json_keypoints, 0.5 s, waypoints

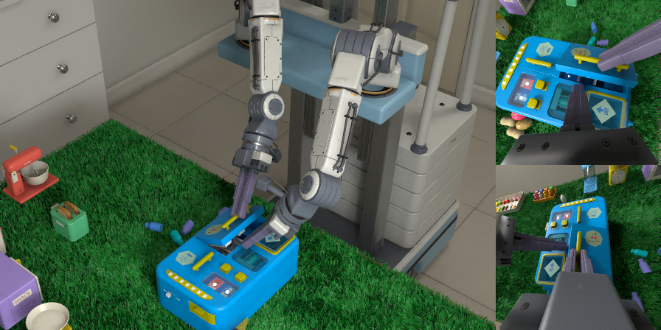R 795 176 145, 69 24 -68, 1 -94 -33, 9. L 831 232 115, 21 -58 -79, -94 -34 0, 0. Camera 1707 960 1217, -61 -50 -62, -64 77 0
{"right": {"points": [712.0, 146.4, 226.7, 795.2, 189.3, 150.2, 795.3, 162.0, 140.6]}, "left": {"points": [805.3, 301.6, 209.2, 821.1, 228.9, 114.5, 839.9, 235.6, 114.6]}}

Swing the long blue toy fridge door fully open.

{"right": {"points": [712.6, 91.5, 228.5, 796.8, 155.4, 170.8, 796.8, 140.4, 157.6]}, "left": {"points": [806.0, 299.6, 195.7, 821.2, 228.7, 99.5, 840.0, 235.5, 99.6]}}
